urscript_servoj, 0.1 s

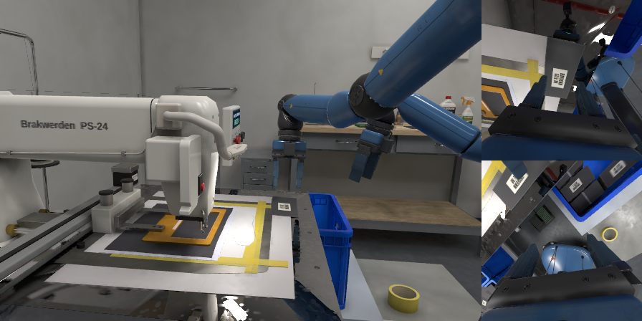R joints -24 8 112 4 -107 -168, 468 -22 904, 18 16 -97, 25 -96 -11, 94. L joints -15 45 45 -7 -101 149, 628 101 864, -15 17 -97, -71 -70 -1, 56. Torso joints 682. Camera -43 810 1118, 77 -61 -19, -62 -78 2
servoj([-0.4251, 0.1453, 1.9532, 0.0753, -1.8635, -2.9257]) # right
rq_move(0) # right
servoj([-0.2566, 0.7933, 0.7783, -0.1293, -1.7635, 2.5939]) # left
rq_move(103) # left
set_torso([0.682])

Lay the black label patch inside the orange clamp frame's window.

servoj([-0.4249, 0.1460, 1.9522, 0.0752, -1.8632, -2.9258]) # right
servoj([-0.2493, 0.7976, 0.7358, -0.1215, -1.7214, 2.5917]) # left
